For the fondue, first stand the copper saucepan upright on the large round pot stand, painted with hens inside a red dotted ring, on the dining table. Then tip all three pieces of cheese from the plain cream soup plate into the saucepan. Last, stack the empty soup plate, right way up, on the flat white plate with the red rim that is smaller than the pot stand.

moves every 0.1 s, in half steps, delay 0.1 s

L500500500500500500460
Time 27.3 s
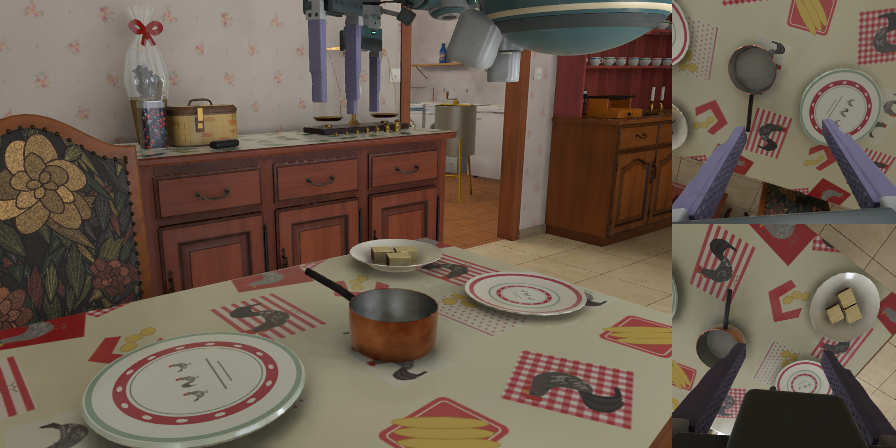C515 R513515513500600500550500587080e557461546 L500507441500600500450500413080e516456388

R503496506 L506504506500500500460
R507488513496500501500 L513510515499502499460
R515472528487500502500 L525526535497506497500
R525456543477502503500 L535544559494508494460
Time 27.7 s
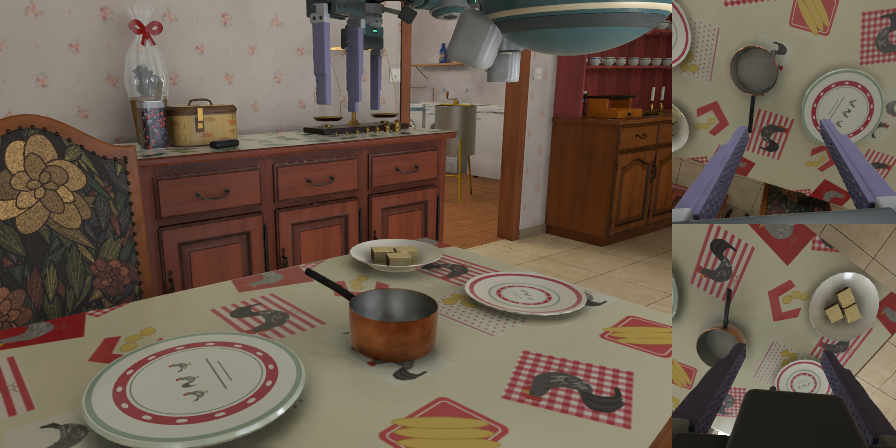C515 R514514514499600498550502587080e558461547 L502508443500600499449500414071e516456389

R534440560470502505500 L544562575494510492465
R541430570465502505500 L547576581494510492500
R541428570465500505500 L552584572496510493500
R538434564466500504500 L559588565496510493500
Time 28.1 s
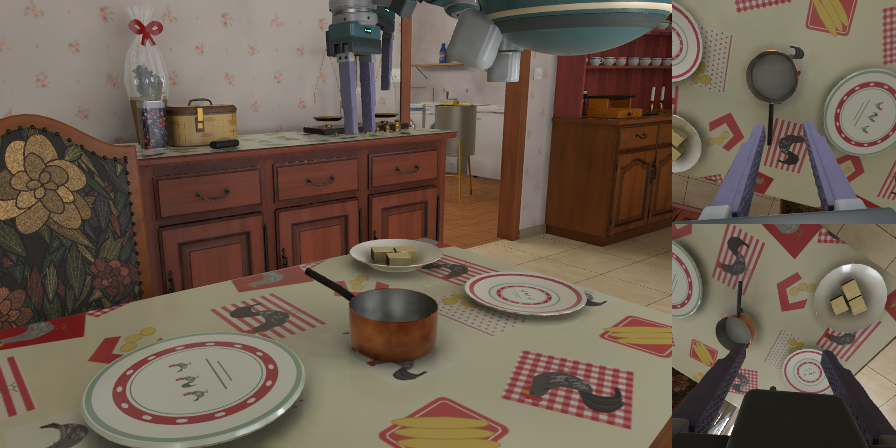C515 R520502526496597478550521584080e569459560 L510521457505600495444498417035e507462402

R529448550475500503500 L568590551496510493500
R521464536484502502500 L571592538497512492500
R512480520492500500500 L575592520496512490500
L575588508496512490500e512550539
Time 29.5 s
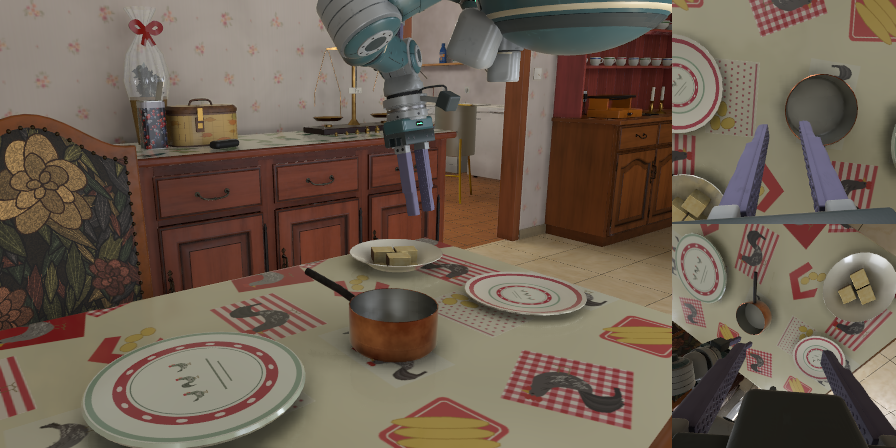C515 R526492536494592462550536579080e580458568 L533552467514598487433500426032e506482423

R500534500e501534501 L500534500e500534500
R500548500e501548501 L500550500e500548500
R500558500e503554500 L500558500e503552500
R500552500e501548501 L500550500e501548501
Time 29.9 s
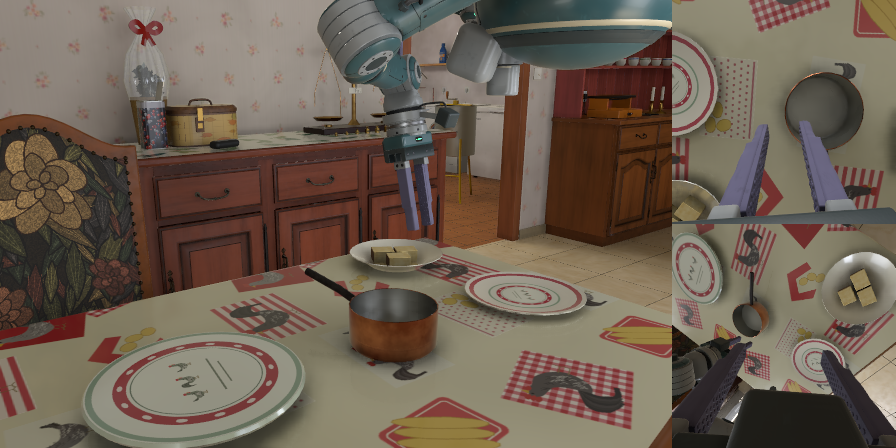C515 R526499536494592462550536579080e580463568 L533560467514598487433500426032e507487423

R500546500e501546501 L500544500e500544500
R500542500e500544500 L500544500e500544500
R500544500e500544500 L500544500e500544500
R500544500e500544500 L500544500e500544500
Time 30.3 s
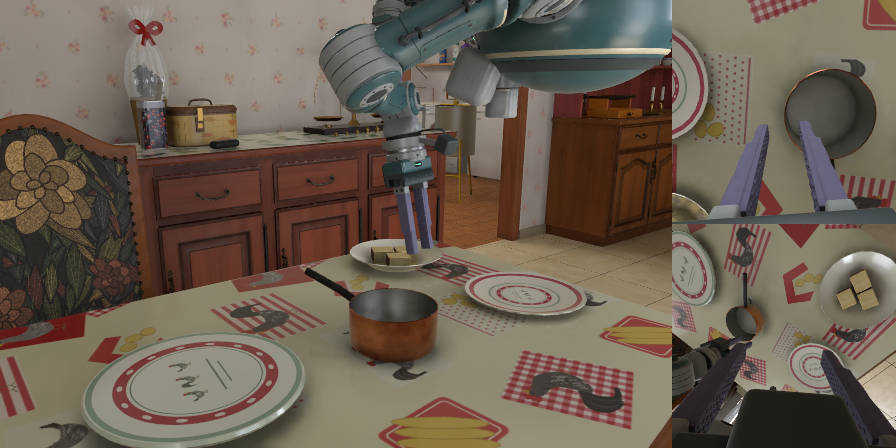C515 R526509536494592462550536579080e580473568 L533569467514598487433500426032e507497423

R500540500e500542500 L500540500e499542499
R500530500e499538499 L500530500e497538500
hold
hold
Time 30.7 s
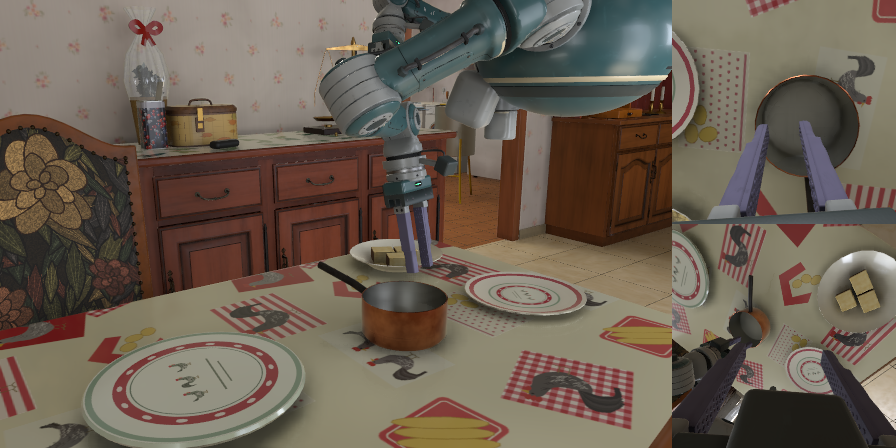C515 R526516536494592462550536579080e580481568 L533576467514598487433500426032e507505423

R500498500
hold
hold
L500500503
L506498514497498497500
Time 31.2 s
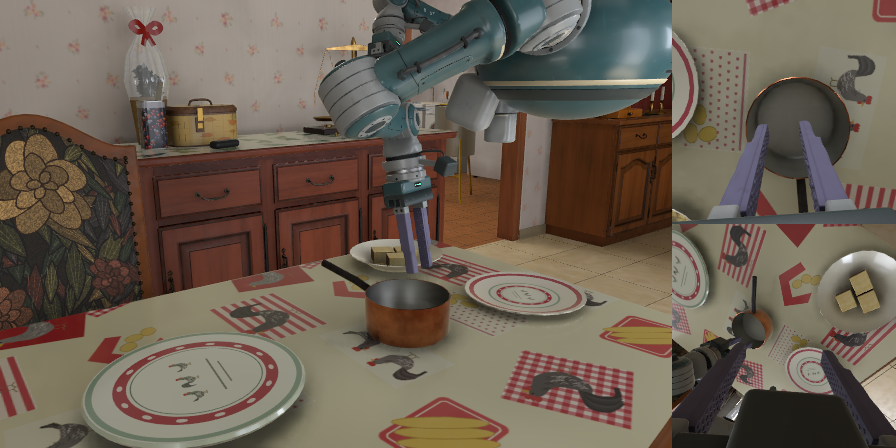C515 R526516536494592462550536579080e580482568 L533576467514598487433500426032e506506423

L510496529496492493500
L524494553490486487500
L534494563487484485500
L531500549490486487500
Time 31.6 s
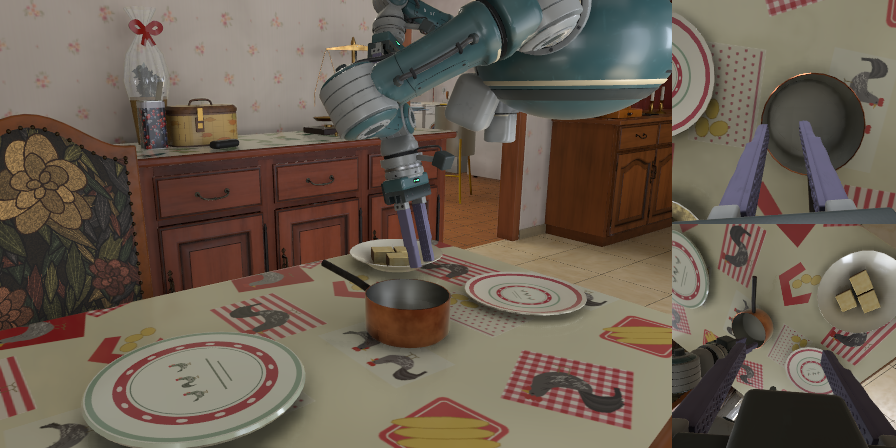C515 R526516536494592462550536579080e580482568 L536575474521596483438500422032e507507429

L519508524494490492500
hold
hold
hold
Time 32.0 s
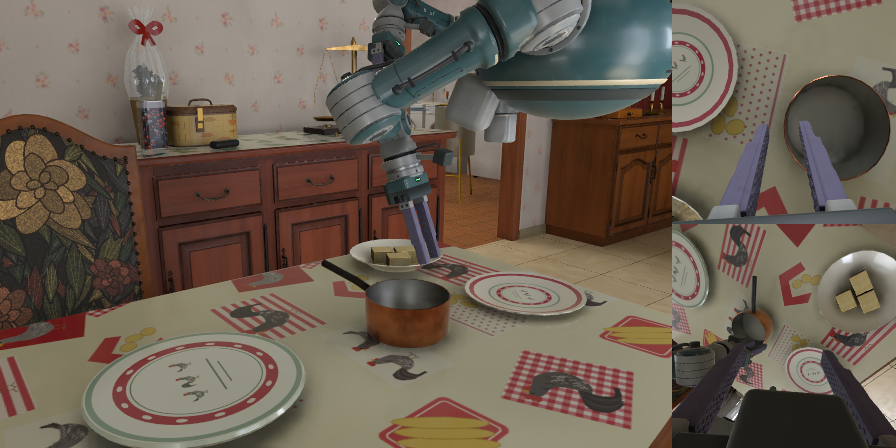C515 R526516536494592462550536579080e580482568 L539576478527594481442500418032e508509437

hold
L500510500
L500522500
L500544500
L500560500
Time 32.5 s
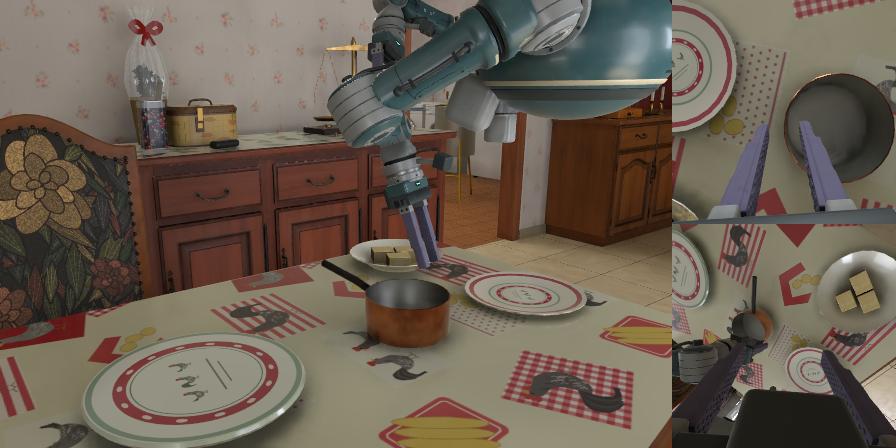C515 R526516536494592462550536579080e580482568 L539579478527594481442500418032e509510437

L500568500
L500566500500500500485
L500554500
L500536500
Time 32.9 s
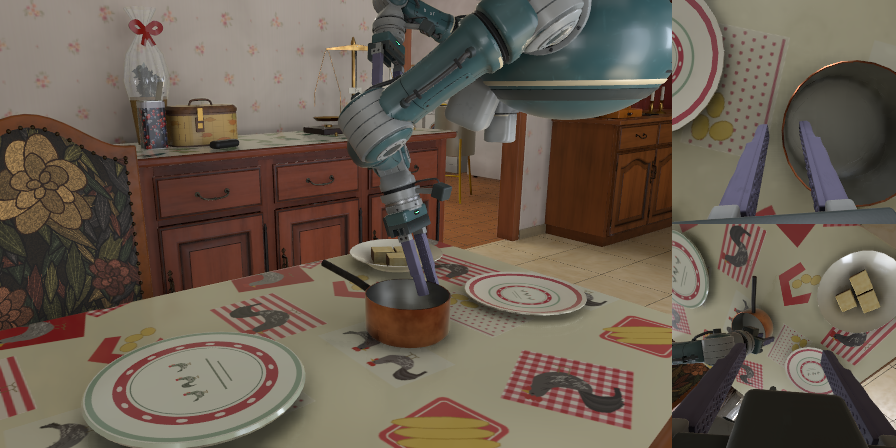C515 R526516536494592462550536579080e580482568 L539591478527594480442500418032e513515439

hold
L500506500
hold
L500500500500500500483
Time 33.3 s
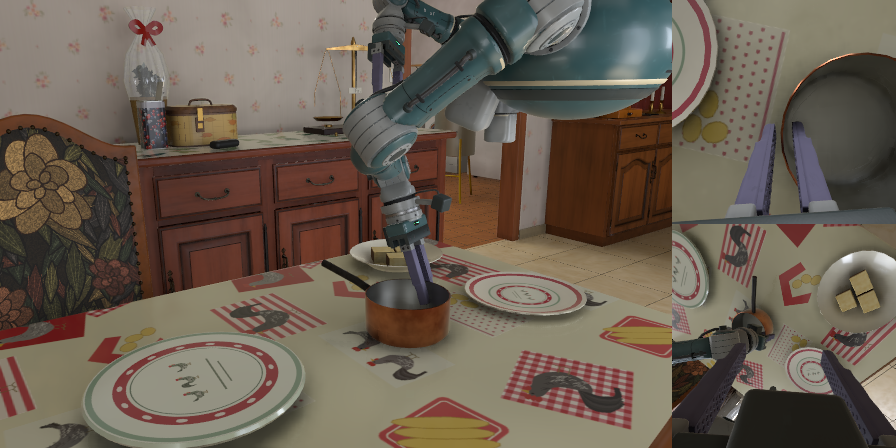C515 R526516536494592462550536579080e580482568 L539595478527594481442500418017e514517439

hold
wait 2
L500498500
L499486501
L497470500
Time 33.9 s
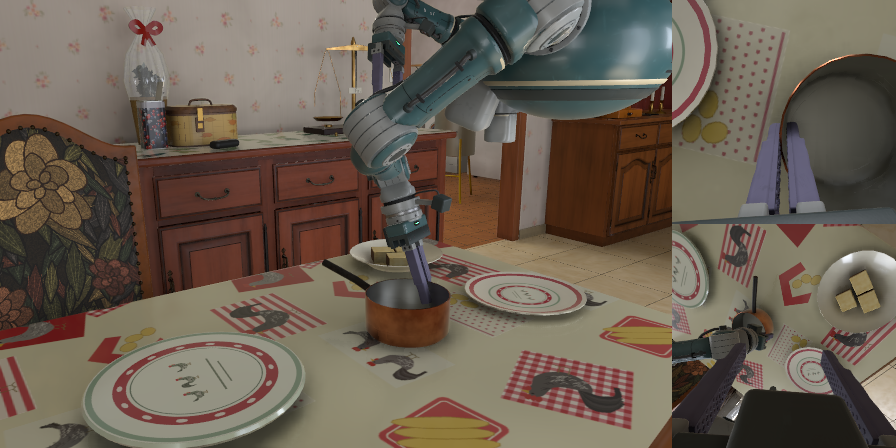C515 R526516536494592462550536579080e580482568 L539595478527594481442500418005e514517439

L489446495
L480426489
L477434489e473464485
L480454489e480472489
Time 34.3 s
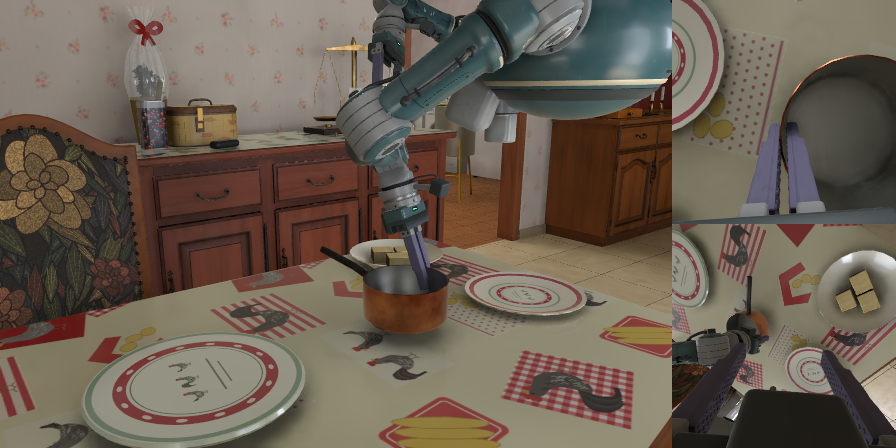C515 R526516536494592462550536579080e580482568 L538586477528594482442501418005e511514436

L489478492e491486495
Le497496500
hold
hold
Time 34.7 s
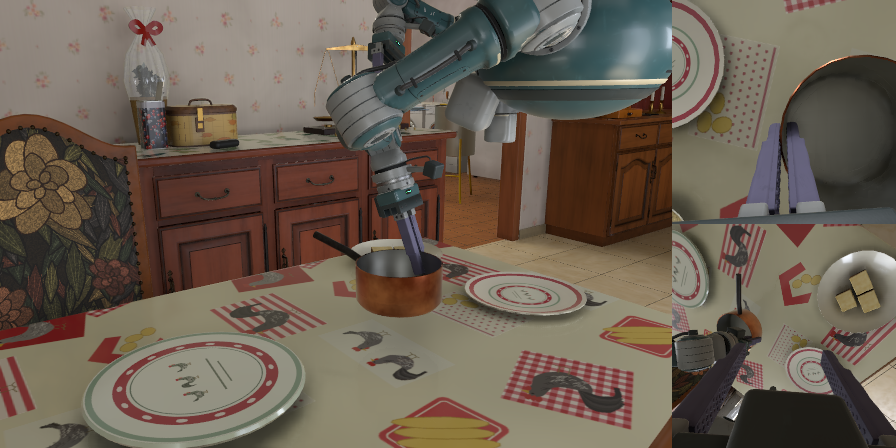C515 R526516536494592462550536579080e580482568 L536580476528594482442501418005e509510434

hold
L487496493
L476494479497504503500
L459490456496514504500
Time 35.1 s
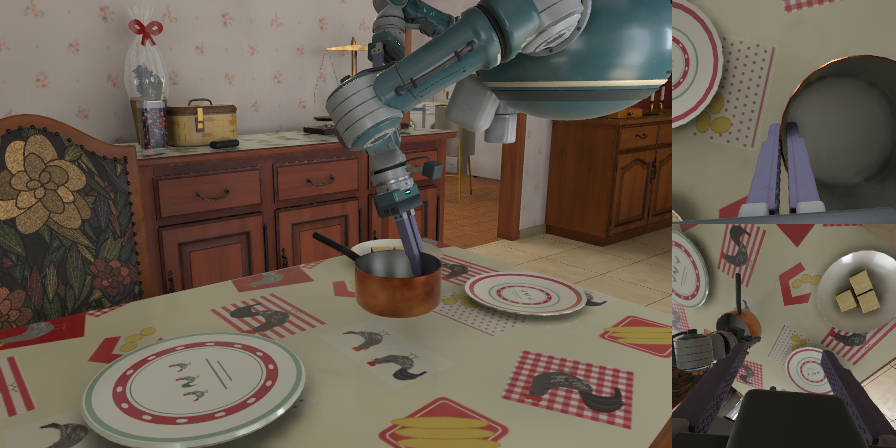C515 R526516536494592462550536579080e580482568 L535580475528594482442501419005e508510434

L449486435496526504500
L437486415496534504500
L430486405496538501500
L423486401496538501500
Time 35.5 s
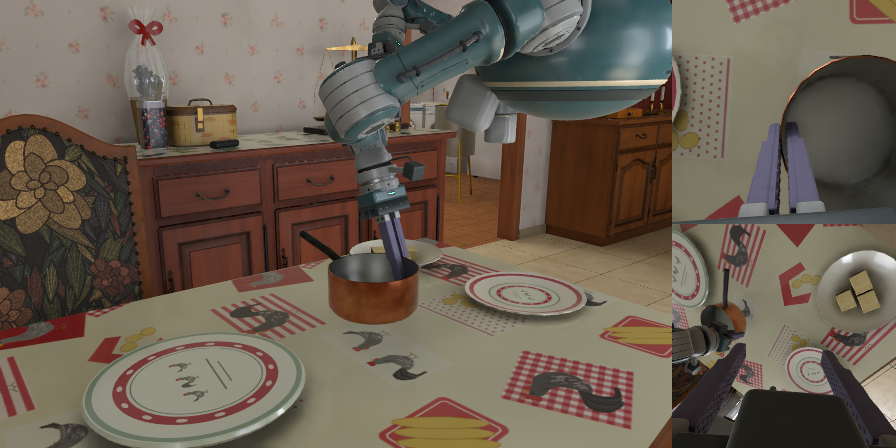C515 R526516536494592462550536579080e580482568 L525579462523594476428500431005e506506425

L419486400496538501500
L415486404494538503500e502460441
L410488406496538504500e506462445
L405492414497538503500e508468455
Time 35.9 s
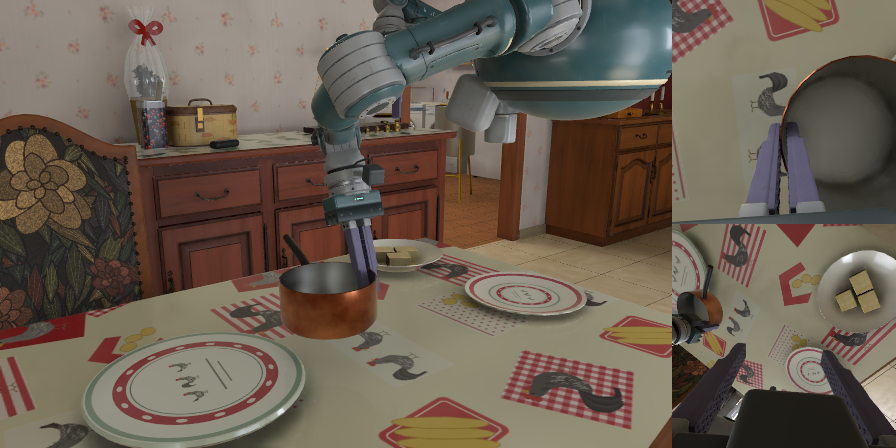C515 R526516536494592462550536579080e580482568 L509577442517594469412500452005e506499411

L401494416497538503500
L399498423496540504500
L400502428497542506500
L405506440497542506500
